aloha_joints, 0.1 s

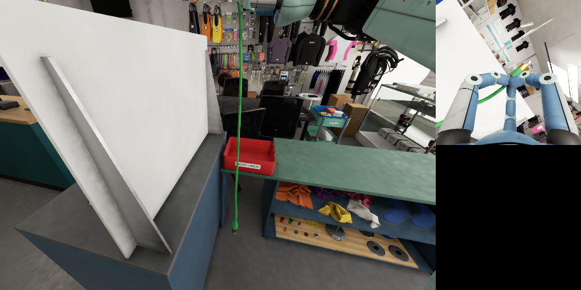R joints 35 -6 73 106 89 -18, 447 35 661, 52 84 17, 68 -53 51, 1, tips 0 -5 134, 6 6 129, -7 11 134. Torso joints 149. Base. Head -17 32. Camera 68 183 562, 81 -25 -52, -30 -95 0
[0.609, -0.099, 1.274, 1.853, 1.546, -0.317, 0.01, 0.000, -0.005, 0.134, 0.006, 0.006, 0.129, -0.007, 0.011, 0.134, 0.149, 0.000, 0.000, 0.000, -0.303, 0.553]

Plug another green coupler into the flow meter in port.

[0.607, -0.103, 1.277, 1.851, 1.544, -0.317, 0.10, 0.000, 0.016, 0.116, -0.010, -0.005, 0.114, 0.016, -0.009, 0.108, 0.149, -0.008, 0.012, -0.019, -0.302, 0.553]
